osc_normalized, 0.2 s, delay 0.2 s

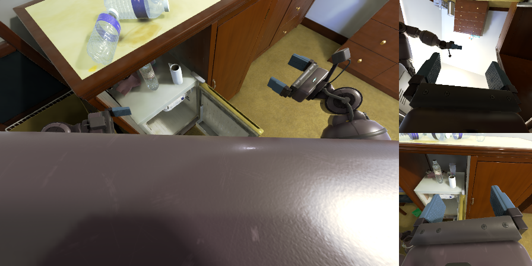R 549 -262 939, 71 70 -8, 70 -68 22, 94. L 384 242 862, 35 -90 -27, 93 36 3, 94. Camera 200 1 1269, 36 1 -93, 3 -100 0

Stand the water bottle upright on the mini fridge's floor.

[0.000, 0.000, 0.000, 0.000, 0.000, 0.000, -1.00, -0.011, -0.026, -0.106, 0.182, -0.131, 0.017, -1.00]
